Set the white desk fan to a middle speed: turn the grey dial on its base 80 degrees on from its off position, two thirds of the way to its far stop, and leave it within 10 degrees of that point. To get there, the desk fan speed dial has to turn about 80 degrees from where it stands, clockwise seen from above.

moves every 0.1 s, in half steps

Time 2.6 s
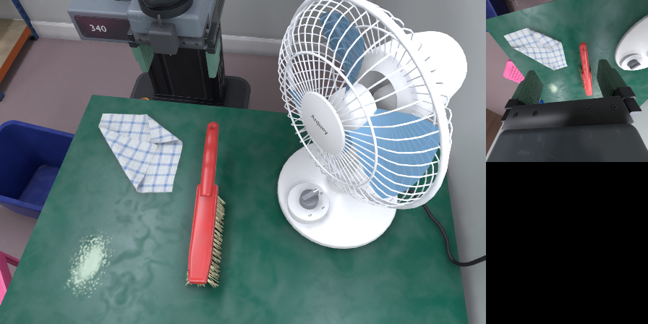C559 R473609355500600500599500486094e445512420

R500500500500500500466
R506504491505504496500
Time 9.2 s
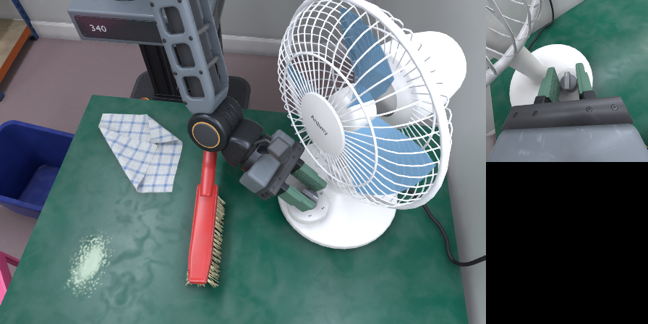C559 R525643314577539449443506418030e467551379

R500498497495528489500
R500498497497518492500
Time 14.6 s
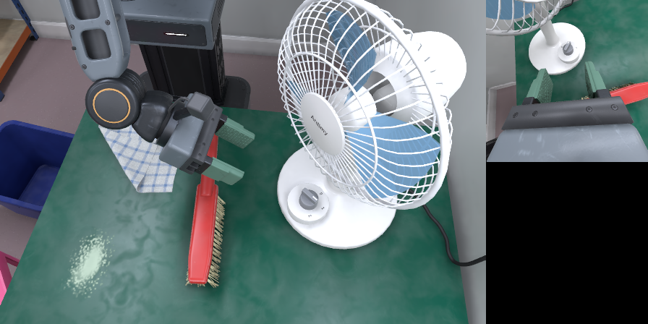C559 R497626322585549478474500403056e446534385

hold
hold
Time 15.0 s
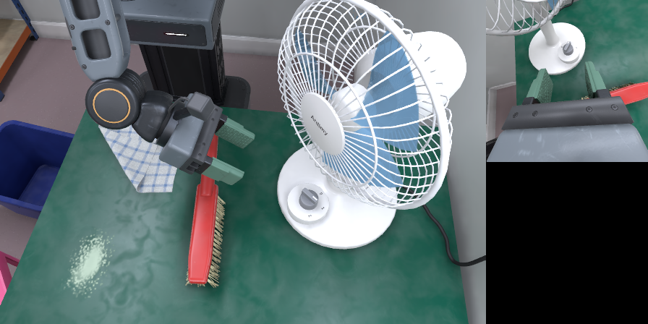C559 R497626322585549478474500403056e446534385

hold
hold
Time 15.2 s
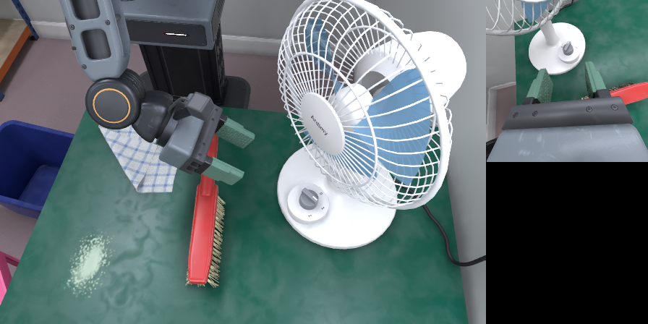C559 R497626322585549478474500403056e446534385

hold
hold
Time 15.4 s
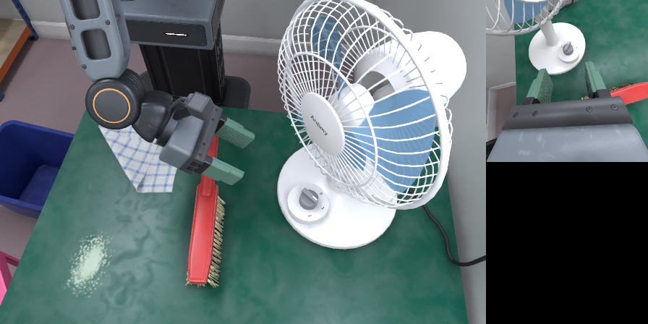C559 R497626322585549478474500403056e446534385

done
